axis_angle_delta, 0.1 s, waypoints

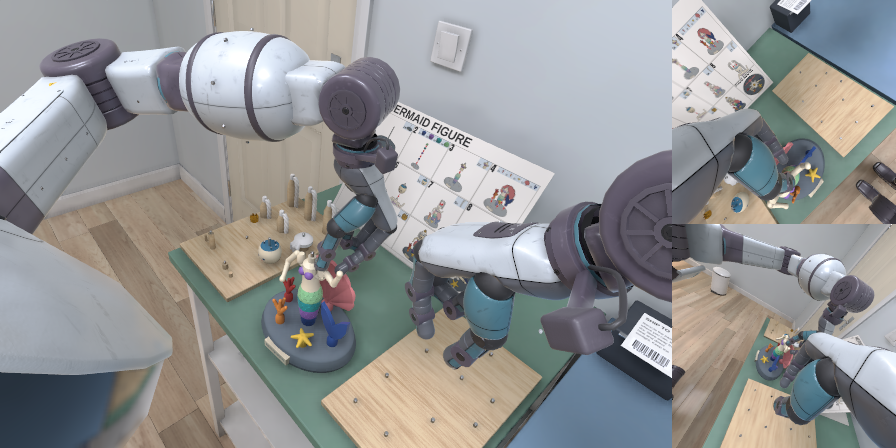R 517 -60 273, 0 0 -100, 19 98 0, 7, tips 21 39 153, 24 78 155, 9 54 93. L 580 162 177, -53 14 -83, -81 21 55, 8, tips 22 -38 154, 23 -77 155, 9 -55 93. Camera 239 -167 609, 57 56 -60, 74 -67 8

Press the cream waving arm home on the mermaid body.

right position: 0.0 0.0 0.0; rotation: 0.91 0.07 0.41 0.3; gripper: 0.6; thumb: 0.1 0.0 0.0; index: 0.0 0.0 0.0; middle: 0.0 0.0 -0.2
left position: 0.0 0.0 -0.8; gripper: 0.6; thumb: -0.1 -0.1 -0.1; index: 0.0 0.0 0.0; middle: 0.0 0.0 0.0
